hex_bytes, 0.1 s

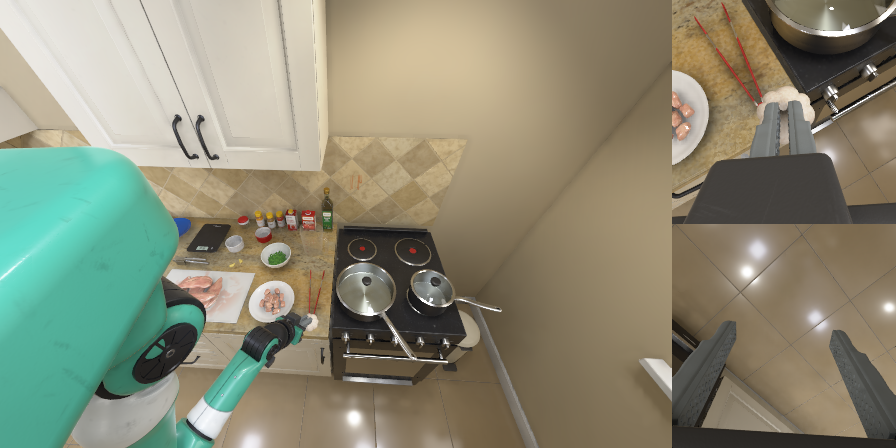R 191 879 -338, 0 100 0, -76 0 -65, 80. L -95 728 321, 31 77 57, 88 0 -48, 7. Base. Head 86 43. Camera 1860, 0 68 73, 100 0 0

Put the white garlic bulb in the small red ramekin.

800800800800800800000800800800800800800F267EF81E803800800
